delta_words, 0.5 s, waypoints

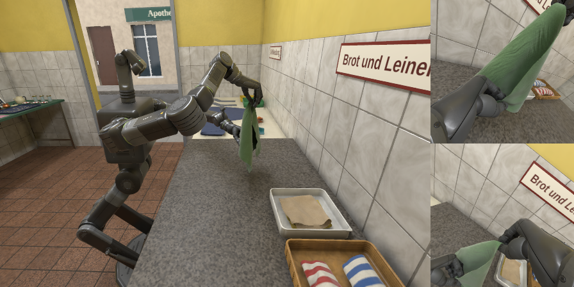R 159 221 914, 20 97 12, 98 -21 6, 0, tips 13 46 123, 21 53 126, 3 53 126, -13 47 121, -28 49 109. L 113 427 942, -3 44 -90, -100 3 5, 0, tips 15 -43 124, 22 -50 126, 5 -48 125, -12 -46 122, -28 -49 110. Base. Camera 604, -1 41 91, 100 3 0

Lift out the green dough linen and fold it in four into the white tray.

R left 6 up 5 near 6 ccw 1 tipright 1t507532482i498479490m502489494r500501500l500500500 L left 5 up 9 away 26 tipaway 5 ccw 1 tipright 2t505466481i497521489m500509495r500500500l500500500
